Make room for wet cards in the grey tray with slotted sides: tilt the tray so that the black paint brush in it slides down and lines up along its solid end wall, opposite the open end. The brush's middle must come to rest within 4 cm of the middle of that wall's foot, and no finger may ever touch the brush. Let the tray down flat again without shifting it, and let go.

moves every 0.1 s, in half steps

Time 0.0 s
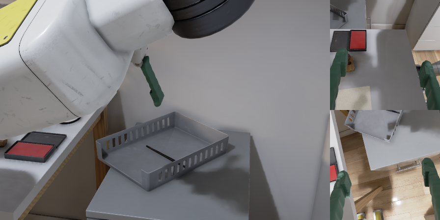C524 R480592469506587548595509471124e507517365 L359594486577557472464503407124e234582498

R500500500500500500492
R500516511
R501538528501504499481
R503554538501506499500e505486556
R503558541503508497500e500476562
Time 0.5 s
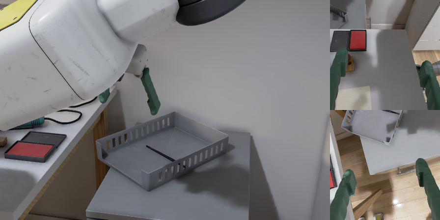C524 R481601475508587548594509468105e508515373 L360594486577557472464503407124e234582498

R502558540503510497488e491466571
R502556540504512498500e483458577
R506556541506512497500e486472583
R507556539504512496488
R509556541504514496500e487494594
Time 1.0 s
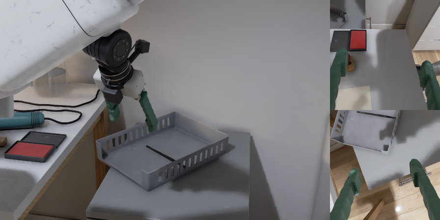C524 R482617486517586549590506457082e505507396 L360594486577557472464503407124e234582498

R509558541507516495500e481496600
R510560542507516495488e478504603
R514564543507518495500e466506613
R519568545507522493500e462518620
R522570547507524493489e459536623
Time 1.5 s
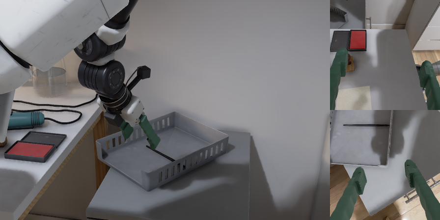C524 R486633497529582549582504444069e498509427 L360594486577557472464503407124e234582498

R525574550507526493500
R527572547510526493488e462562606
R528564540510524493500e486578574
R524544527505518494500e500564541
R513520512e503536517
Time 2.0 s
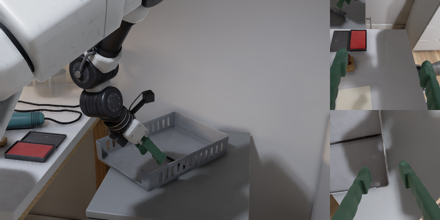C524 R494651508545577545568503426050e491525452 L360595486577557472464503407124e234582498

R503502503501502499500e502510504
hold
hold
R500502500
R501502501500500500495
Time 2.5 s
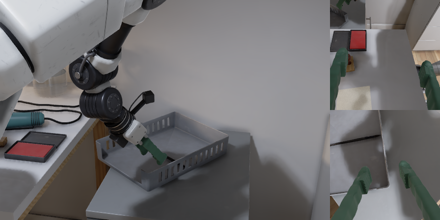C524 R494651508546577545567503426050e491526452 L360594486577557472464503407124e234582498

R509514511e514524497
R519532523500500500489e529544489
R529548530e535562489
R532554536500500500493e538574489
R531554534e536576484
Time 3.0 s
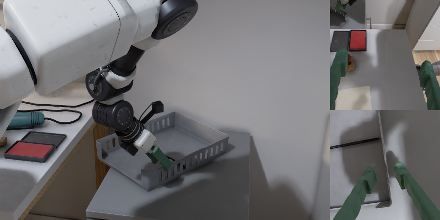C524 R501662516546577544567503426031e498540450 L359594486577557472464503407124e234582498

R531548531503500500496e522564488
R525538523
R515528516501498501500
R507514510
hold
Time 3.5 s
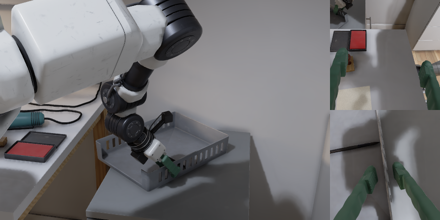C524 R506670520546577545567503426028e500550450 L359594486577557472464503407124e234582498

hold
R499500499500500500472
hold
hold
hold
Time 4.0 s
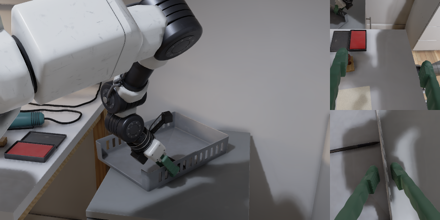C524 R505670520546577545567503426014e500550450 L359594486577557472464503407124e234582498

hold
hold
hold
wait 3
R501488501496500504500
R504474504492500509500
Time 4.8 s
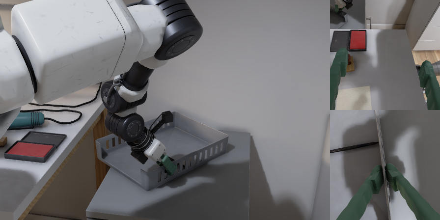C524 R506669520545578544567503426002e501549449 L360594486577557472464503407124e234582498

R506462508489500512500
R506456508488500513500
R509456508486500515500
R510456510486500515500
R512458511488500513500
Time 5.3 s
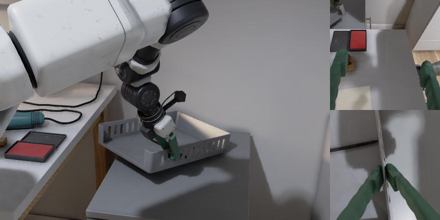C524 R508659522534587535567503426002e503540444 L359594486577557472464503407124e234582498

R513458512488502513500
R513462512488502513500
R513464512489502512500
R510470512492500509500
R509474511493500507500
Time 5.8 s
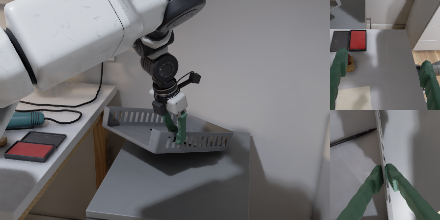C524 R511648525521595524567503426002e501535445 L360594486577557472464503407124e234582498

R507482507496502504500
R506488505497502503500
R503494503
hold
R500498500
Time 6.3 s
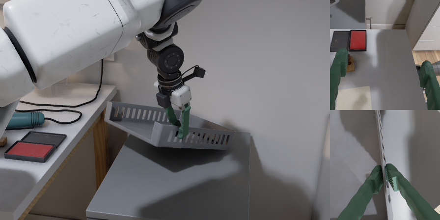C524 R512646527519596521566503425002e499534446 L360594486577557472464503407124e234582498

hold
R499500499
R494512495504500496500
R490526488510500490500
R485538484512500487500
R482544484515500487500e515524490
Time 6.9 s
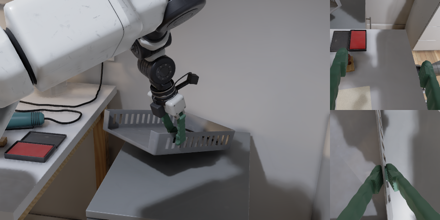C524 R510651525526593527566503425002e501536444 L359594486577557472464503407124e234582498

R482548484516500485500e511532500
R484550485516500482500e505532507 Le501500501
R487548488515500484500
R490544490514500485500
R491538492511500488500
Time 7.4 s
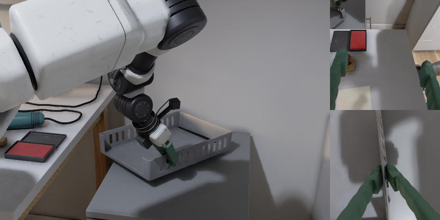C524 R507664521541582540567503426002e502545447 L360594486577557472464503407124e234582498

R494530495508498491500
R496522496507498495500
R498516496505500494500
hold
R500500500501498496500
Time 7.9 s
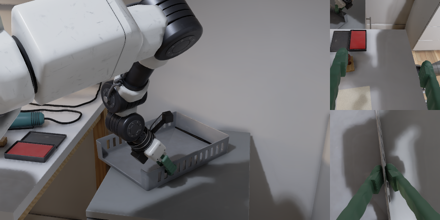C524 R506670520545577545567504426002e501549449 L359594486577557472464503407124e234582498

hold
hold
R500500500500500500522
hold
hold
hold
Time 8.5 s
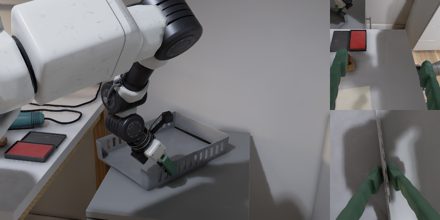C524 R506670520546577545567504426014e501549449 L360594486577557472464503407124e234582498

hold
hold
R501496501500500500506
R507472507
R513442512500500500507
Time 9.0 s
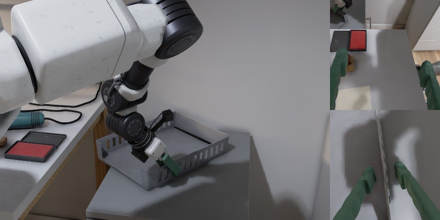C524 R506667521546577545567504426034e501548449 L360594486577557472464503407124e234582498

R516418521
R517404526500500500506
R514400532
R510404536499500499504
R504418537e489462498
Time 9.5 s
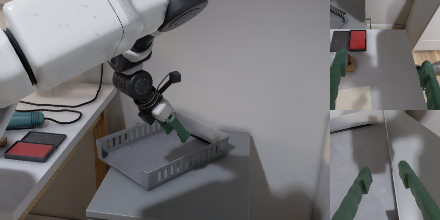C524 R510642528545577546568504426049e501533443 L359594486577557472464503407124e234582498

R498434534
R499464521
hold
R500500500
hold
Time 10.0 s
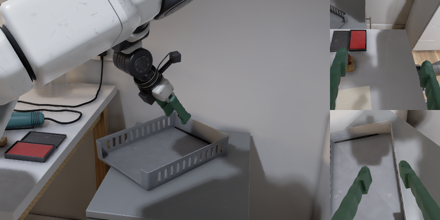C524 R510633533546577545568503426049e500529443 L360594486577557472464503407124e234582498

hold
hold
hold
hold
hold
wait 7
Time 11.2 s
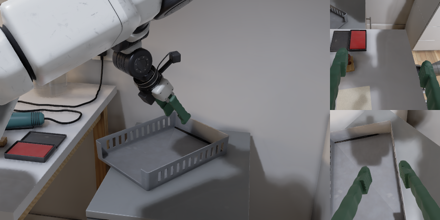C524 R510633533546577545568503426049e500529443 L359594486577557472464503407124e234582498

done
